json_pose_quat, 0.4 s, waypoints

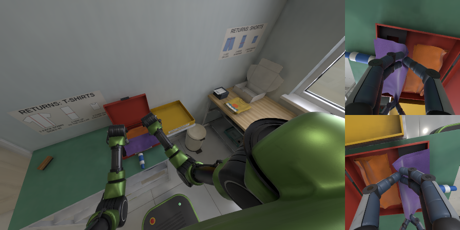R 604 -99 873, -1 0 -100, -100 7 1, 0, tips 0 -11 144, 12 1 145, -12 0 145. L 605 88 874, -1 0 -100, 100 7 -1, 0, tips 0 10 145, 12 -5 146, -12 -7 146. Base. Camera 105 -34 1615, 59 -29 -75, -43 -90 0
{"right": {"position": [0.604, -0.099, 0.873], "rotation": [0.002, 0.683, -0.730, -0.004], "gripper": 0.000, "thumb": [0.000, -0.011, 0.144], "index": [0.012, 0.001, 0.145], "middle": [-0.012, 0.000, 0.145]}, "left": {"position": [0.605, 0.088, 0.874], "rotation": [0.006, -0.683, -0.730, 0.003], "gripper": 0.000, "thumb": [0.000, 0.010, 0.145], "index": [0.012, -0.005, 0.146], "middle": [-0.012, -0.007, 0.146]}, "base": [0.000, 0.000, 0.000]}

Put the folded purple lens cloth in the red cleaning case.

{"right": {"position": [0.695, -0.099, 0.838], "rotation": [-0.002, 0.681, -0.732, -0.001], "thumb": [0.000, -0.004, 0.140], "index": [0.012, -0.002, 0.143], "middle": [-0.012, -0.005, 0.142]}, "left": {"position": [0.696, 0.088, 0.837], "rotation": [0.002, -0.682, -0.732, 0.001], "thumb": [0.000, -0.001, 0.140], "index": [0.012, 0.004, 0.142], "middle": [-0.012, 0.002, 0.143]}, "base": [0.000, -0.001, 0.000]}
